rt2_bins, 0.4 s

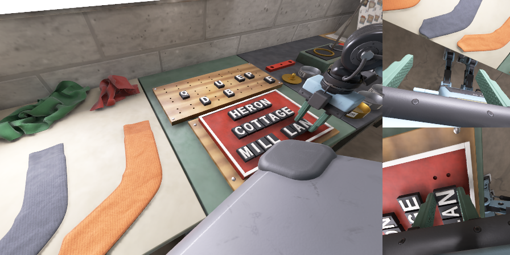R 255 -508 846, 0 0 -100, -98 18 0, 37. L 378 210 1134, 0 0 -100, 0 -100 0, 110. Base. Head -38 48. Camera 216 -48 1171, 53 -41 -74, -61 -79 0

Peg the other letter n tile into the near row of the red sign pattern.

0 128 128 127 128 128 128 140 128 128 128 128 128 128 0 128 128 128 128 128
